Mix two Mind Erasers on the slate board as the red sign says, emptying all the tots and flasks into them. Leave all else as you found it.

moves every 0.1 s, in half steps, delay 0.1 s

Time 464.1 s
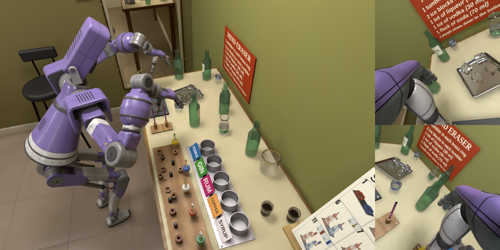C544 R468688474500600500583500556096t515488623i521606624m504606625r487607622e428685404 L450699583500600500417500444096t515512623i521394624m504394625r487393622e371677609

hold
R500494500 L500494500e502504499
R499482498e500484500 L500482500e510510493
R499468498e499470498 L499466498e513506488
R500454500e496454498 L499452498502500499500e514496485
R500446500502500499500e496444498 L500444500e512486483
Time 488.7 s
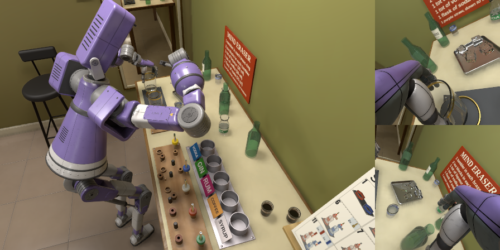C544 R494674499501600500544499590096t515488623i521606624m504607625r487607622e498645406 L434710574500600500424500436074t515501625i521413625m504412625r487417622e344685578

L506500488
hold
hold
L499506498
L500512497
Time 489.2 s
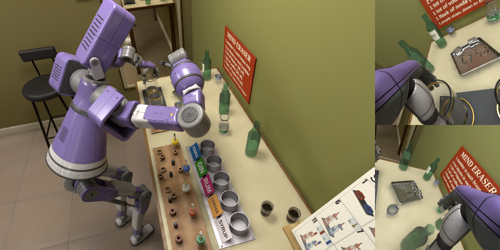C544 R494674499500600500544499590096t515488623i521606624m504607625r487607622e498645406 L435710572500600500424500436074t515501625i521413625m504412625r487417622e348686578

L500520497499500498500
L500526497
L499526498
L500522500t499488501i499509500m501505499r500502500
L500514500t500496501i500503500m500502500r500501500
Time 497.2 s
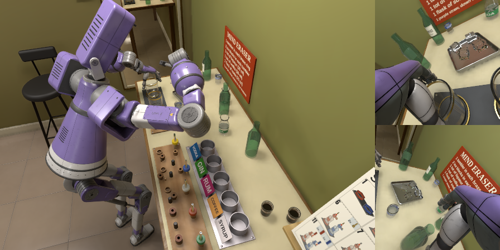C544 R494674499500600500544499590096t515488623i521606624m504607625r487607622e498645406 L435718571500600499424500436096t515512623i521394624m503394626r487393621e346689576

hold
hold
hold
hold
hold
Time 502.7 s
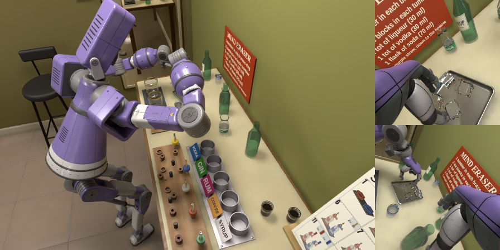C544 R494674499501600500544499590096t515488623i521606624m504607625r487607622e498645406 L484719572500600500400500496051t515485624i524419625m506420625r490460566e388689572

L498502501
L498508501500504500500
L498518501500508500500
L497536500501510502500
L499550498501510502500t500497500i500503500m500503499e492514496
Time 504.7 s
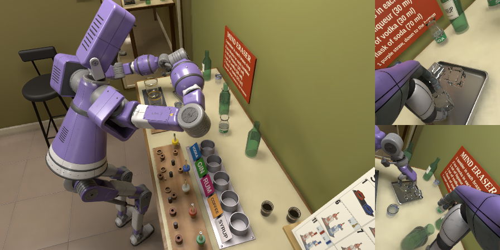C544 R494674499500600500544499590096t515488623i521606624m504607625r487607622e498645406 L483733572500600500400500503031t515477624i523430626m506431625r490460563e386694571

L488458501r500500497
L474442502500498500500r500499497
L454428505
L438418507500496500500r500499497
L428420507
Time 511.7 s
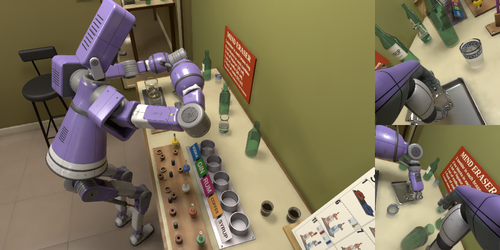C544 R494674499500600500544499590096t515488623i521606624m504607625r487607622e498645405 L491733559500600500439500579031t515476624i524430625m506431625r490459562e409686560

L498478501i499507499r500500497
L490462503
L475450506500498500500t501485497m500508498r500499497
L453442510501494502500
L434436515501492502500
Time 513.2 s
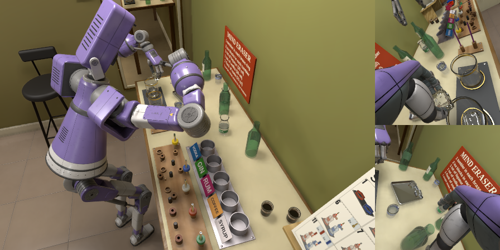C544 R494674499500600501544499590096t515488623i521606624m504607625r487607622e498645405 L442701571500600501429500570031t515477624i523430625m506431625r490458556e363682580

L464530509
L485540504
L497538500t500485497r500499499
L500530500500498500500t500489498i500505499m500506498
L500516500t500496500i500502500m500502500r500501500
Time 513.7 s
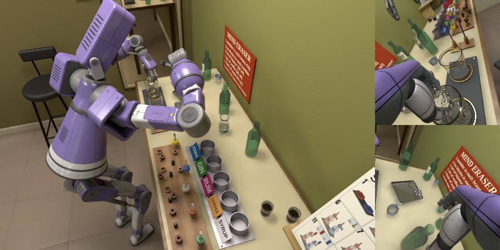C544 R494674499500600500544499590096t515488623i521606624m504607625r487607622e498645405 L435710572500600500428500570031t515477624i523430625m506431625r490457556e352685579

L500508500t501500500i500499500m500499500r500501501
Lt500501500i500498500m500499500
Lt500501500i500498500m500498500
Lt500502500i500498500m500498500
Lt500503500i500497500m500495500r500501504
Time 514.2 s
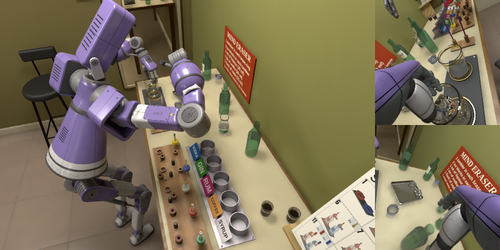C544 R494674499500600500544499590096t515488623i521606624m504607625r487607622e498645405 L435711572500600500428500569035t515479625i523428625m506429626r490458557e351686579

Lr500502506
Lr500502506
L500498500r500501505
L500488500
L504478499500498500500t500502500i500498500m500498500
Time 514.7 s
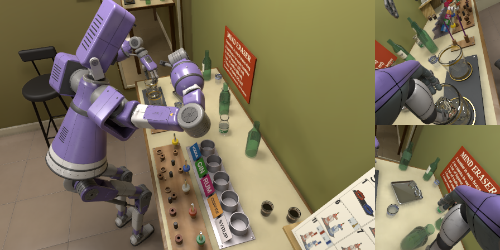C544 R494674499500600500544499590096t515488623i521606624m504607625r487607622e498645405 L435711572500600500428500569041t515481625i523426625m506425626r490460564e352686579

L519472498500488500500t500506500i500494500m500494500r500500501
L538470497500478500500i500494500
L558470494500470500500
L571474495500464500500
L584480495500460500500
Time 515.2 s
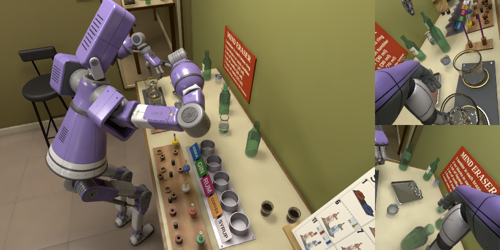C544 R494674499501600500544499590096t515488623i521606624m504607625r487607622e498645406 L444704571500600500417500556053t515487625i523420625m506419626r490460566e357684580

L592484496500458500500
L599492499502460499500e575488497
L609498499502460499500e583488491
L610512498502460499500e586494481
L610526498502458499500e585500474
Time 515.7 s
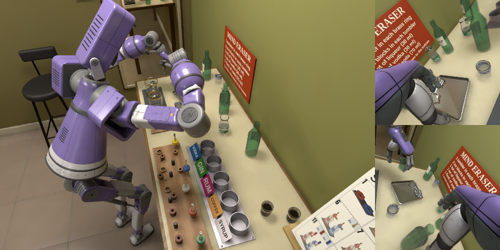C544 R494674499501600500544499590096t515488623i521606624m504607625r487607622e498645406 L470701571499600500402499522053t515487625i523419625m506419626r490460566e377681579

L603536498502458499500
L598546494500458497500
L586546491500460497500
L577550490502460499500
L563544491502464499500
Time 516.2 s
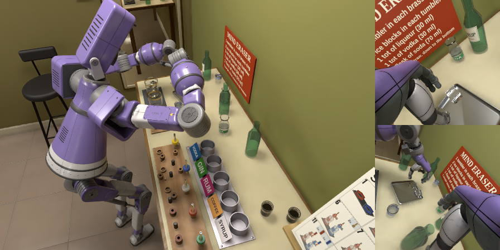C544 R494674499501600500544499590096t515488623i521606624m504607625r487607622e498645406 L495711569499600499401499485053t515487625i523419625m506419626r490460566e398682570

L551538492502470499500
L535530494502478499500
L519520496502486499500
L507512500
L502504499500498500500
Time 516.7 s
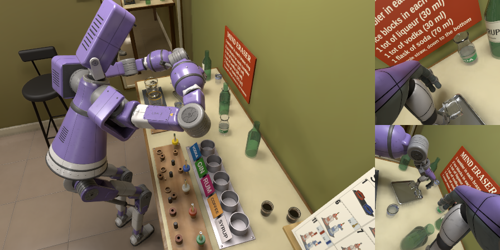C544 R494674499501600500544499590096t515488623i521606624m504607625r487607622e498645406 L505719567500600500407500464053t515487625i523419625m506419626r490460566e408684562

hold
L500500500
L500502500
L500510500500502500500
L500520500
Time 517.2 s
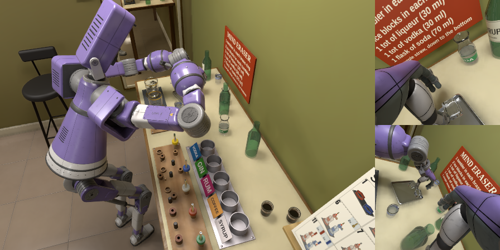C544 R494674499500600500544499590096t515488623i521606624m504607625r487607622e498645405 L505719567500600500407500464053t515487625i523419625m506419626r490460566e408684562

L498536501500504500500
L498550501502504499500t500495500i500503500m500504500
L498550501t500493500i500505500m500506500
L500542500500502500500i500505500
L502528499t500495500i500505500m500506500
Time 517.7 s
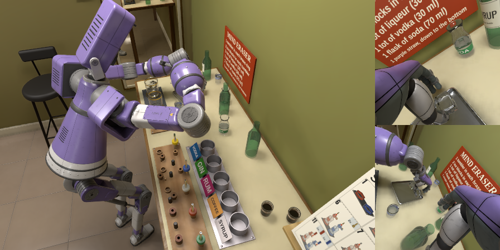C544 R494674499500600500544499590096t515488623i521606624m504607625r487607622e498645405 L505730567500600500406500467044t515482625i523423626m506424626r490460566e407689561

L502518499t500495500i500505500m500506500
L500508500t500495500i500505500m500506500
Lt500495500i500505500m500506500
Lt500500499i500506500m500501500
Lt500495499i500502500m500503499
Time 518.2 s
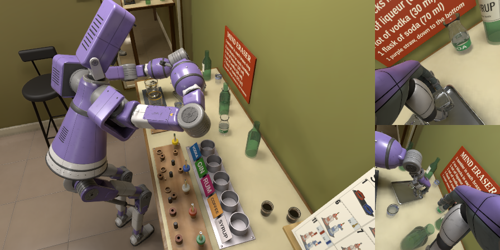C544 R494674499500600500544499590096t515488623i521606624m504607625r487607622e498645405 L505733567500600500406500467033t515478625i524430626m506430626r490460566e407691560

Lt501488497i500503499m500505498r500499498
Lt501482496i499505498m500507497r500500497
Li499506498r500500497
Li499507498m499508497r500500497
L500498500r500500497
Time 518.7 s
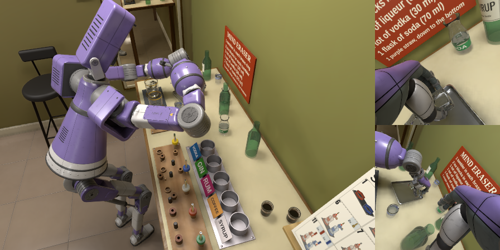C544 R494674499500600500544499590096t515488623i521606624m504607625r487607622e498645406 L505733567500600500406500467031t515476624i523430625m507431625r490460562e407691560

L500488500r500500497
L499474498
L487460492500506500500r500499497e487484520
L469450485500514500500e473484530
L445446473500522500500e453490537
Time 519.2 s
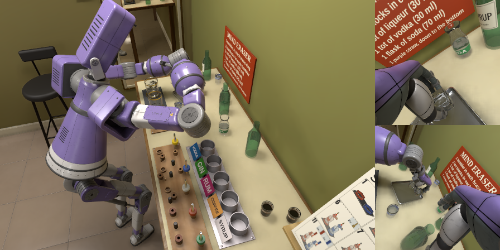C544 R494674499500600500544499590096t515488623i521606624m504607625r487607622e498645406 L503727566500600500405500470031t515476624i523430625m506431625r490459558e406689562

L428438464498530501500r500499499
L419436458498532501500
L415434456498530501500
L412440456498526501500r500499499
L407444455498522501500
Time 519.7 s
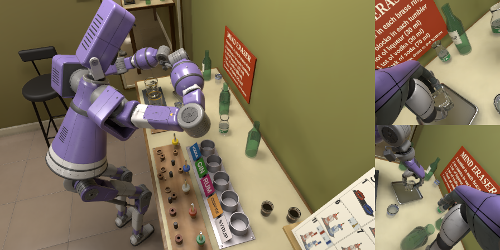C544 R494674499500600501544499590096t515488623i521606624m504607625r487607622e498645405 L484711556501600500400501494031t515476624i523430625m506431625r490458556e392687571

L401456454500518503500
L398468454500516503500e435490523
L394480452498514501500e428492521
L397488452498510501500
L407500459498508501500
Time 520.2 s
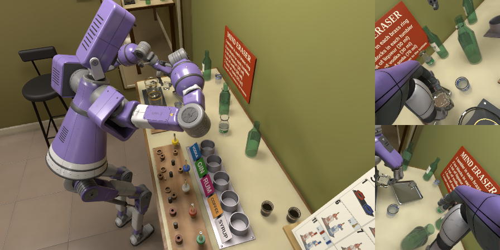C544 R494674499500600500544499590096t515488623i521606624m504607625r487607622e498645405 L458702544501600501400501509031t515476624i523430625m506431625r490457556e375684578

L425510466498508501500
L450526477
L476538488
L492540496
L499534498t501488497i500505499m500506498
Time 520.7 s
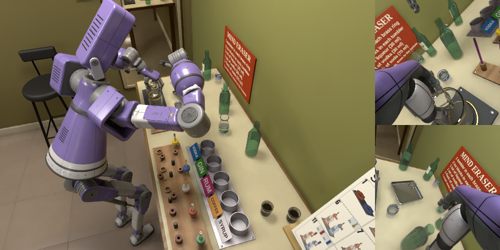C544 R494674499500600501544499590096t515488623i521606624m504607625r487607622e498645405 L444707538501600500401501513031t515476624i523430625m506431625r490457556e361687579

L500520500t500496500i500502500m500502500
Lt500501500i500499500m500499500
L501502502t500501500i500499500m500499500
Lt500501500i500498500m500498500
Lt500503500i500497500m500496500r500500501
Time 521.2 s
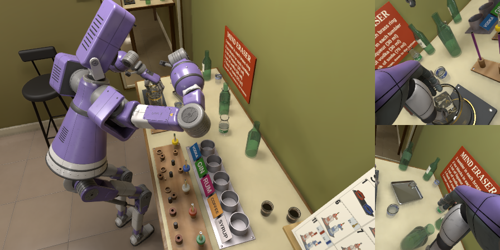C544 R494674499500600500544499590096t515488623i521606624m504607625r487607622e498645406 L444711538500600500401500513034t515478624i524429625m506430626r490457556e359689578

Li500497500r500501505
hold
Li500499500r500501505
Lm500499500r500502504
L500498500r500501503
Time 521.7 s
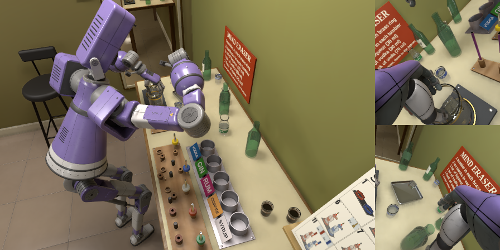C544 R494674499500600500544499590096t515488623i521606624m504607625r487607622e498645406 L444711538500600500401500513040t515481625i524426625m506426625r490458562e359689578

L500490500
L503480500500498500500t500502500i500498500m500497500
L513472510498492501500t500506500i500494500m500493500r500500501
L526466521498484501500i500494500m500494500r500500502
L545464537500476500500
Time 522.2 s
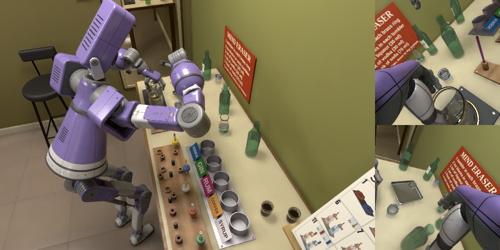C544 R494674499501600500544499590096t515488623i521606624m504607625r487607622e498645406 L446707540500600499400500509048t515485625i524422625m506421626r490459564e361688578

L560470547501470502500
L572478556501464502500
L576488558500462500500
L579502563502462499500
L579518563502464499500
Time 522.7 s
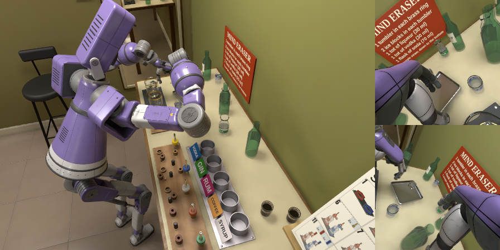C544 R494674499501600500544499590096t515488623i521606624m504607625r487607622e498645406 L463701553499600499402499480053t515487625i524419625m506419626r490459566e376684578

L577532563502464499500e549500486
L571540562502462499500
L565542561502462499500
L561544559502464499500
L559540556502464499500
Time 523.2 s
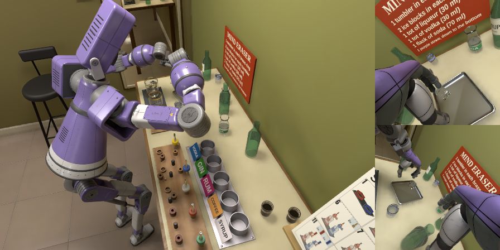C544 R494674499501600500544499590096t515488623i521606624m504607625r487607622e498645406 L481709569499600499414499449053t515487625i524419625m506419626r490459566e390684574

L554538552502464499500
L546534545502468499500
L537528537502472499500
L524520525502480499500
L514514515502488499500
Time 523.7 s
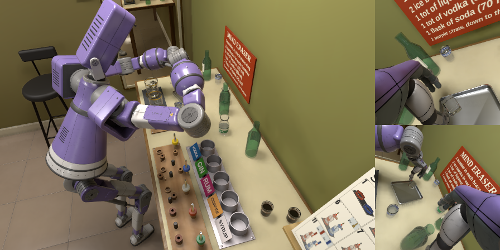C544 R494674499501600500544499590096t515488623i521606624m504607625r487607622e498645406 L494718581499600499432498427053t515487625i524419625m506419626r490459566e402685567

L508508507
L502504503
hold
hold
L500510500
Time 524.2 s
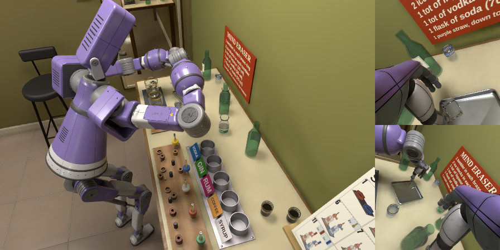C544 R494674499500600500544499590096t515488623i521606624m504607625r487607622e498645406 L495719582500600499434499425053t515487625i524419625m506419626r490459566e404685565

L500522500
L499538498502498499500
L499548498t500495500i500503500m500503500e492518496
L497550500t500493500i500505500m500505500e492516496
L498542501i500505500m500505500
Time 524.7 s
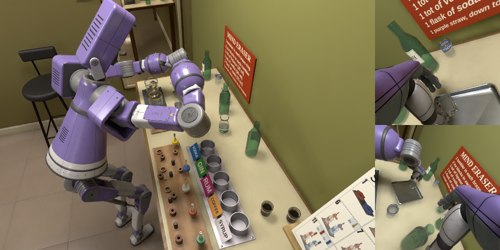C544 R494674499501600501544499590096t515488623i521606624m504607625r487607622e498645406 L495727582500600500435500424049t515484625i524421625m506420626r490459566e403688564

L500530500t500495500i500505500m500505500
L500518500t500496500i500505500m500505500
L500506500t500496500i500505500m500505500
Lt500496500i500505500m500505500
Lt501500500i500505500m500505500
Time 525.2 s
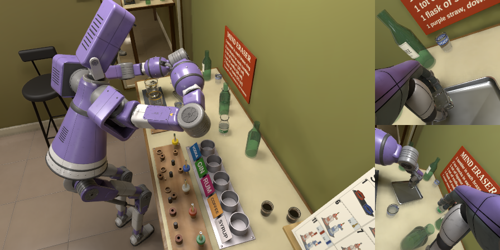C544 R494674499500600500544499590096t515488623i521606624m504607625r487607622e498645405 L494733582500600500435500424034t515478625i524429625m506428626r490459566e402690563

Lt500497499i500501499m500501499
Lt501490498i499502499m500503498r500500499
Lt501484496i499504499m500504498r500500497
Lt501485496i499506499m500506498
Lt501486497i499508499m500507498r500500497
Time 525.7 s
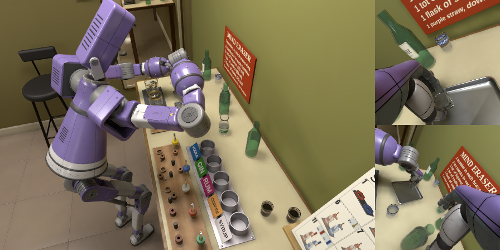C544 R494674499500600500544499590096t515488623i521606624m504607625r487607622e498645405 L494733582500600500435500424031t515476624i523429625m506429625r490459564e402690563

Lr500500497
L501490502
L500476500500502500500r500500497
L496456498500508500500
L489440496500516500500t500486497i500507498r500499497
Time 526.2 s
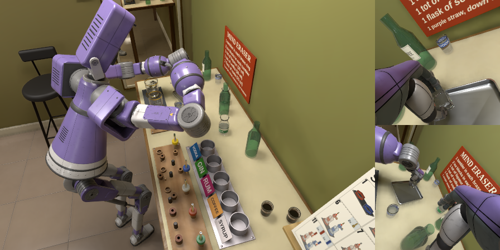C544 R494674499500600500544499590096t515488623i521606624m504607625r487607622e498645405 L494730582500600500434500425031t515476624i523430626m506430625r490459559e403690564

L476428485500526500500
L464420475500534500500
L451426461500538500500t501486497r500499499e453476537
L443436450500538503500
L436448441500540503500
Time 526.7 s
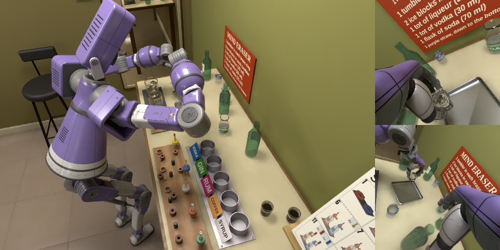C544 R494674499500600500544499590096t515488623i521606624m504607625r487607622e498645405 L486711575501600501417501445031t514476624i524430625m506430625r490458557e394684571

L431456434498540501500
L424470432498538501500
L423476430498538501500
L419484428498538501500e442498516
L418490426498540501500
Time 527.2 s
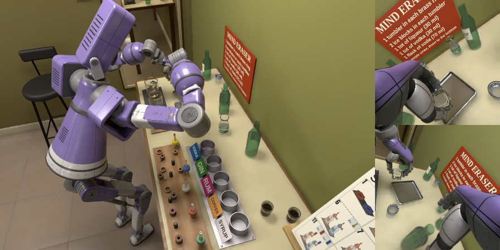C544 R494674499500600501544499590096t515488623i521606624m504607625r487607622e498645405 L467702558501600501403501477031t514476624i524430625m506430625r490457556e380684577

L416498428498538501500
L417504429498538501500
L430510440498532501500
L448518454498524501500
L467532472498516504500
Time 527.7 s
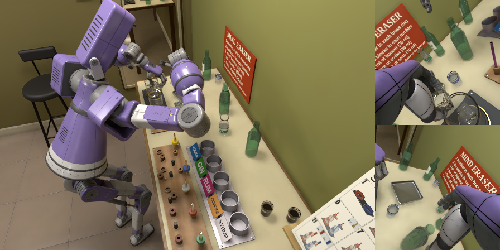C544 R493674499500600501544499590096t515488623i521606624m504607625r487607622e498645405 L447702541501600501400501508031t514476624i524430625m506430625r490457556e365685579

L485540486
L496538495498502501500t503486497r500499499
L499530498t502489498i499505499m500505499
L500518500t500496500i500502500m500502500r500501500
Lt499500500i500499500m500499500r500501501
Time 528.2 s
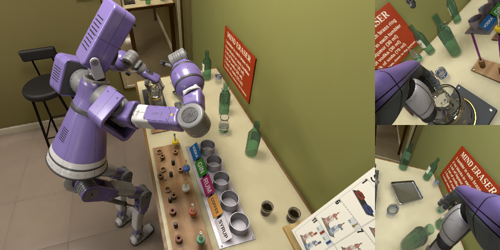C544 R494674499500600500544499590096t515488623i521606624m504607625r487607622e498645405 L444711538500600500401500514032t515476624i524430625m506430625r490457556e360689578

L501502502t499501500i500499500m500499500
Lt500502500i500498500m500498500
L500500500t500502500i500498500m500498500
Lt500503500i500497500m500497500r500501503
Lr500501505
